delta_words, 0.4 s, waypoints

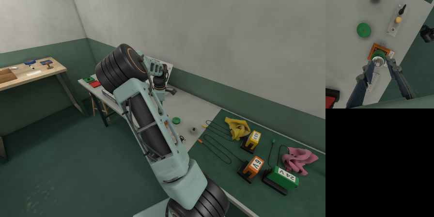R -15 550 596, 1 100 2, -4 2 -100, 38. Base. Camera 691, 0 66 75, 100 0 0

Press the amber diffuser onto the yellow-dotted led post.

R right 64 down 13 near 63 cw 23 B500500500
